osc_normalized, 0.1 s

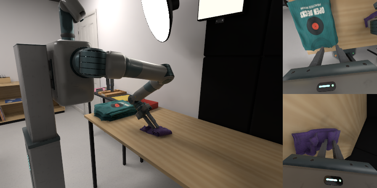R 531 -158 39, 17 -72 -68, 16 -66 74, 22. L 426 260 258, 0 0 -100, -1 -100 0, 51. Base. Camera -214 -867 512, 64 74 -22, 76 -65 0

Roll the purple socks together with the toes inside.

[-0.002, 0.014, 0.010, 0.092, 0.016, 0.001, 0.65, 0.000, 0.000, 0.000, 0.000, 0.000, 0.000, 0.21, 0.000, 0.000, 0.000]
